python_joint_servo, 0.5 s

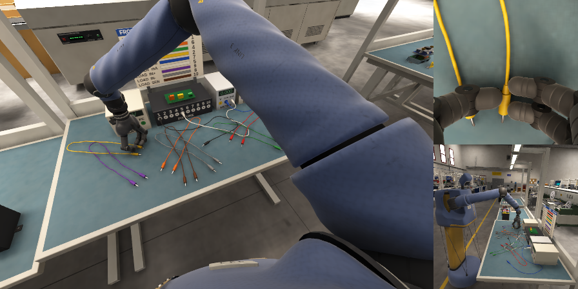R joints 108 -10 -130 77 -52 31 -146, 773 220 6, -9 -2 -100, 83 -56 -6, 5, tips 0 -15 159, 15 12 160, -15 13 160. Torso joints 680. Base. Head -15 48. Camera 134 -21 644, 64 -17 -75, -26 -97 0
arm.servo_j([1.883, -0.183, -2.263, 1.339, -0.913, 0.542, -2.556])
arm.gripper.move(0.005)
arm.move_thumb(0.000, -0.015, 0.159)
arm.move_index(0.015, 0.012, 0.160)
arm.move_middle(-0.015, 0.013, 0.160)
torso.move(0.680)
base.move(0.000, 0.000, 0.000)
head.move(-0.260, 0.837)

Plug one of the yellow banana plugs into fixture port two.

arm.gripper.move(0.000)
arm.move_thumb(0.000, 0.003, 0.147)
arm.move_index(0.015, -0.003, 0.152)
arm.move_middle(-0.015, -0.002, 0.152)
